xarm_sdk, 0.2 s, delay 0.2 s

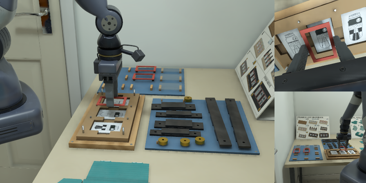R 355 -131 64, 0 1 -100, -59 -81 -1, 55. Base. Camera -37 -962 480, 46 80 -40, 86 -50 -2
arm.set_servo_cartesian([355.0, -130.7, 63.8, -179.7, 0.4, -36.4])
arm.set_gripper_position(429)
base.move(0.0, 0.0, 0.0)

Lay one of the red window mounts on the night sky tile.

arm.set_servo_cartesian([349.1, -135.3, 58.3, -180.0, 0.4, -36.4])
arm.set_gripper_position(413)
base.move(-0.1, 0.0, 0.0)
